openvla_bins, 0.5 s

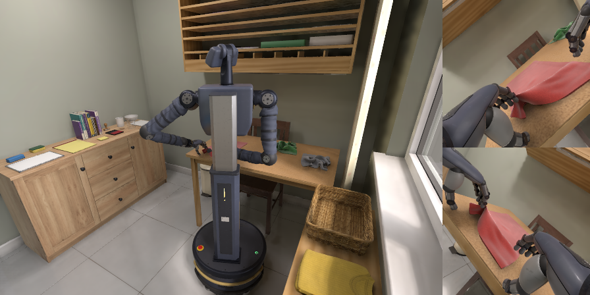R 23 69 1678, 7 66 75, 9 -75 65, 61, tips 15 9 124, 21 84 125, 4 84 125, -13 85 121, -27 87 109. L -151 26 1797, 32 69 65, -58 68 -45, 62, tips 15 -8 124, 21 -86 125, 4 -86 125, -12 -84 121, -27 -87 109. Base. Camera 788, -3 -92 -39

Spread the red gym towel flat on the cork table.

133 99 121 125 125 126 161 128 128 128 128 128 128 128 128 128 128 128 128 128 128 128 132 100 119 125 124 127 161 128 128 128 128 129 128 128 128 128 128 128 128 128 128 128 128 128 128
